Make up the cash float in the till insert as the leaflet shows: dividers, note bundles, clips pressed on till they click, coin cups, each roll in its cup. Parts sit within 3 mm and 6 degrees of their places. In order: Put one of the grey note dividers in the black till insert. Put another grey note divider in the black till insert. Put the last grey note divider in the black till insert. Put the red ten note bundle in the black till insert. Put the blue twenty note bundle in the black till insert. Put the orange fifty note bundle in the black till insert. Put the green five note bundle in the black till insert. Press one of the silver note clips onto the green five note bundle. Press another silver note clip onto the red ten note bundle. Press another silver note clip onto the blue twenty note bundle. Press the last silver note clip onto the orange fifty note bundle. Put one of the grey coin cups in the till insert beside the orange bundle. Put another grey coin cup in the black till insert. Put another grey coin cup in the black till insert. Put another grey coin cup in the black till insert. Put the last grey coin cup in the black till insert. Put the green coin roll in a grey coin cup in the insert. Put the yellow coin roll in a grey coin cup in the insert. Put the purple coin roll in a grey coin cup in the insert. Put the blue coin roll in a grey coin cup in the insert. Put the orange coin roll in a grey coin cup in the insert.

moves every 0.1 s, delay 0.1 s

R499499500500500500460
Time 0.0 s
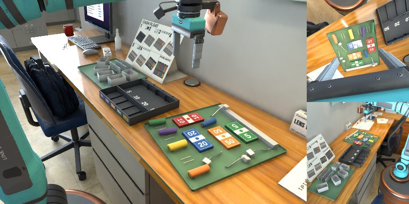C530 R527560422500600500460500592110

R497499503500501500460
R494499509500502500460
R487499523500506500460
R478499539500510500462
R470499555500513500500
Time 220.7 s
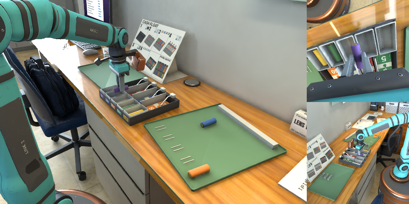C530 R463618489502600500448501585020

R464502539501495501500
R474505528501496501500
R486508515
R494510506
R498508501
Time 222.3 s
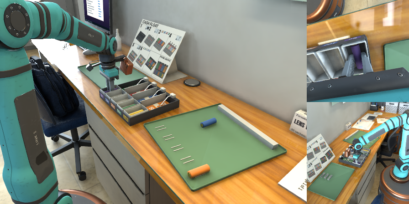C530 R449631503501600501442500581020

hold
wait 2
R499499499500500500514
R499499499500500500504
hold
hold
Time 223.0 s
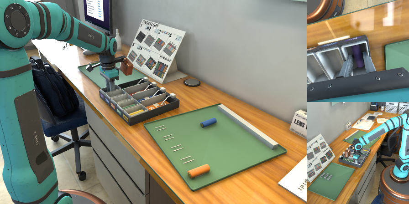C530 R449632503501600501442500581024

hold
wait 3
R500494499
R500485499
R501475499
R502466498
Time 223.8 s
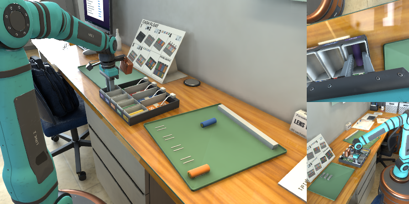C530 R449629503501600501442500581024

R511468493
R525476485
R542487475500501500500
R556494467
R564498462
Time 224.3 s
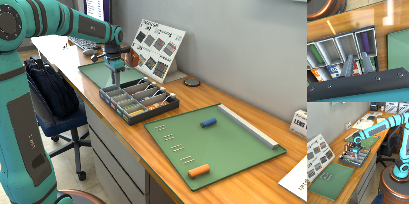C530 R460619498501600501442499582024

R568499461499501499500
R569499460499502499512
R569499460
R570499459
R570499460500501499500
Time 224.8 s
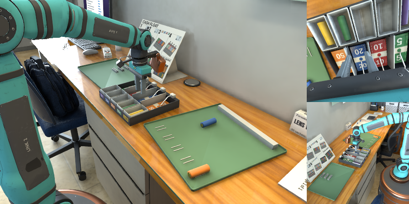C530 R490619481500600501444500583036

R570499460500502499500
R570499460
R570499459
R570499460499501499500
R570500460
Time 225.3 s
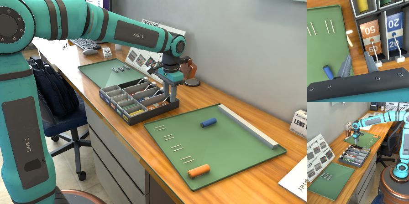C530 R522618464500600501446499584036

R570501460499502499500
R566506462
R559514466
R547520473
R532520481499501500500
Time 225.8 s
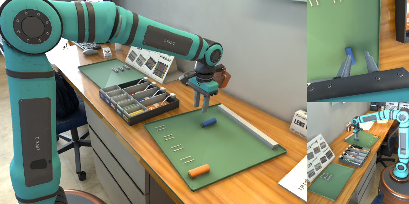C530 R551622448500600501447500585036

R517514490
R507507496
R501502499500500499500
R500499499
hold
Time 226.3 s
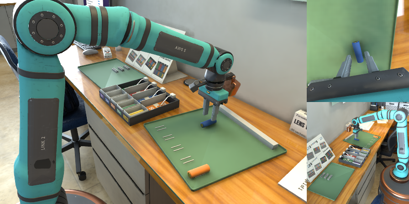C530 R558627444500600500448500586036

hold
R499503500
R499508500500499500500
R499514500
R500517500
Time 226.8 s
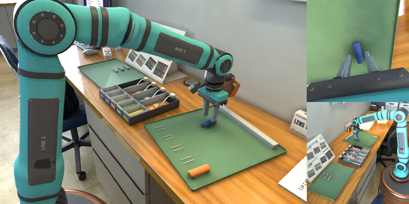C530 R558629444500600500448500585036

R500515500
R499510500
R499505499
hold
hold
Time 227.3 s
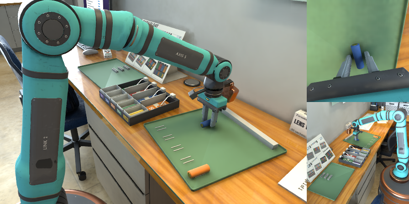C530 R558634444500600500447500585036

hold
R499498500500500500464
hold
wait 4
R500498499
R499490500
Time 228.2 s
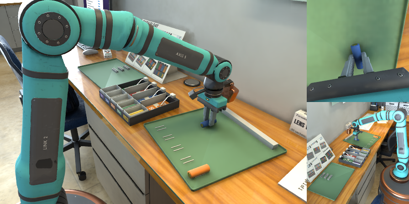C530 R558634444500600500447500585021

R497480501
R487466506
R474459511
R456463520500499500500
R442473527
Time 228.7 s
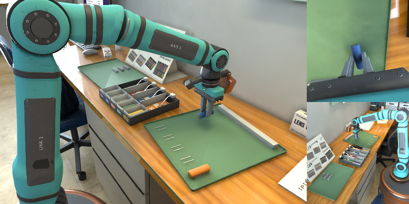C530 R552623447500600500447500585021

R432486532500498500500
R429494534
R427498535
R427499535501499501500
R427498534501498501500
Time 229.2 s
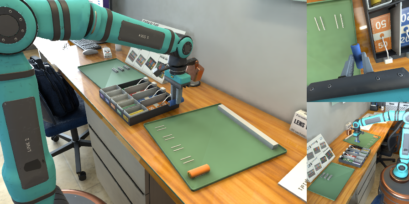C530 R522618461501600499446501584021

R427499534
R427499534
R427499534501499500500
R427498534501498500500
R428499534
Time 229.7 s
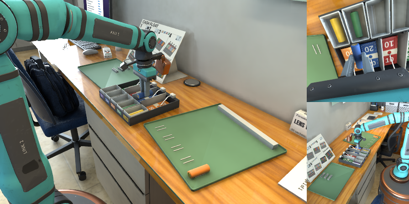C530 R489618476501600500444501583021

R431499533500498501500
R436499530
R449501524
R463504517
R479508509501500501500
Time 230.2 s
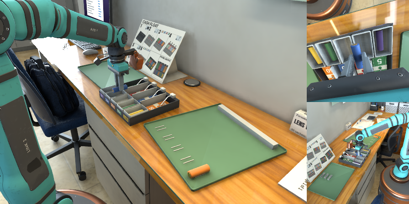C530 R462619490501600499442501581021

R490510504
R497508500
hold
R500500499
hold
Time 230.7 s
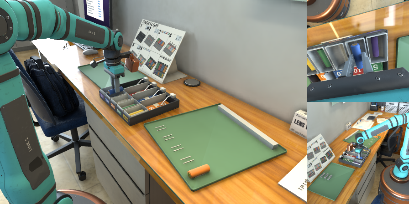C530 R458622491501600500442500581021

hold
R500503499
R500509499
R500517499
R500521499
R500518499
R499512499
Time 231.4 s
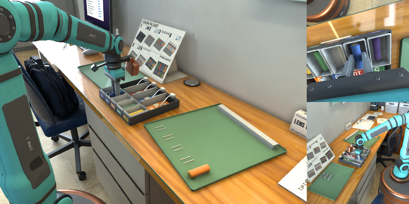C530 R458628491501600500442500581021

R499505499
hold
hold
hold
R500498499500500500514
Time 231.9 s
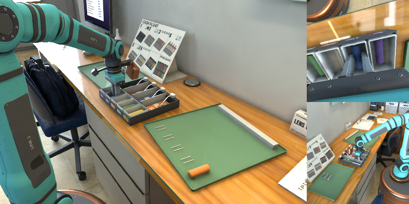C530 R458632491501600500442500581021

R500498499500500500504
hold
hold
R499497499
R499490499
R500481498
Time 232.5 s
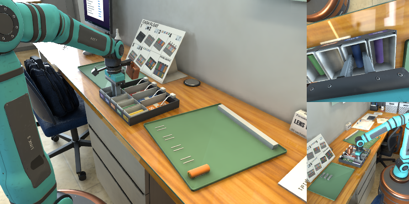C530 R458632491501600500442500581025

R501471497
R504466493
R512472481500501500500
R522482467
R532492451500502500500
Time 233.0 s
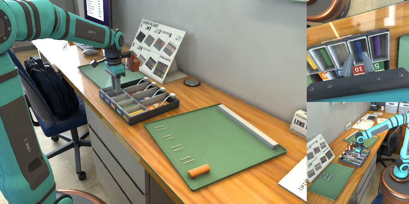C530 R460620489501600500442500581025

R540496441500503500500
R544498436500503500500
R545499434500503499512
R545500434499503499500
R545499433499503499500
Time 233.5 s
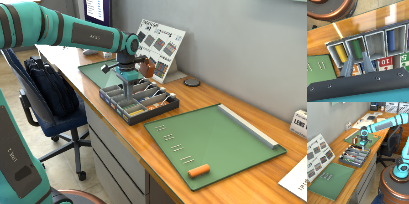C530 R477619465500600501445499584026

R546500433499503499500
R546499433
R546499433499503499500
R545499433
R545500433499503500500
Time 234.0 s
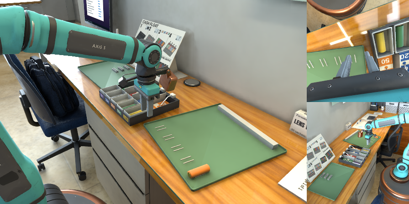C530 R498619435500600501449499586037

R545500434499503499500
R546500434499503499500
R546499433499503499500
R546500433
R545502435499503500500
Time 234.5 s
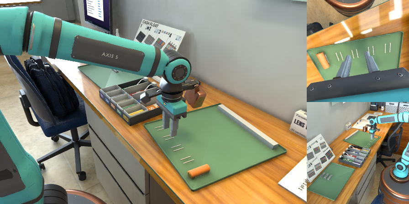C530 R519619406500600501453499588037

R541510440
R536518448498502499500
R526521462498501499500
R515518476
R507511489
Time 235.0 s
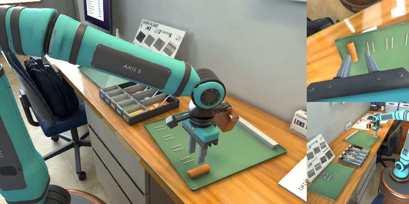C530 R536624382499600501456499590037

hold
hold
hold
hold
hold
R499503500
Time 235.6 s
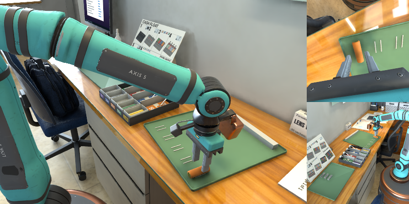C530 R538627379500600500456500590037

R498508501
R498514501
R499517501
R499515500
R499510500
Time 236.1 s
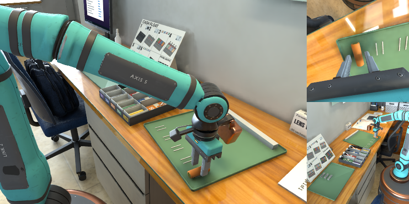C530 R538632379500600500456500590037

hold
R499500500
hold
hold
R499499500500501500463
hold
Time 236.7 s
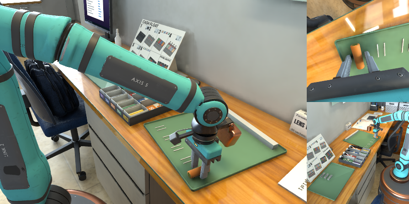C530 R538634379500600500456500590036

hold
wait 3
R500495500
R500487500
R498475501
R496463504
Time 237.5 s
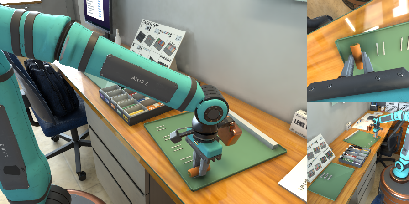C530 R538632379500600500457500590022

R489461514500499500500
R480466528500498500500
R469478543500497500500
R462488553
R458495559501497500500
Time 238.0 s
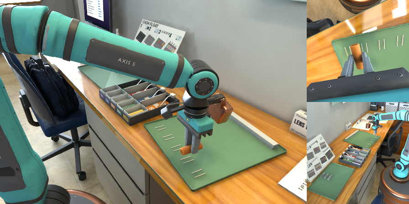C530 R530618390500600499455501589022

R456498562501497500500
R455499562501497500500
R455500562501497500500
R455499562501497500500
R455499563501497501500
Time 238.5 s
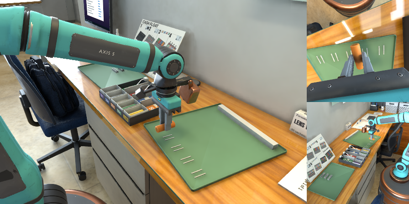C530 R511618417501600499451501587022

R455499563501497501500
R455499562501497501500
R455499562501497501500
R455499562501497501500
R455499562501497501500
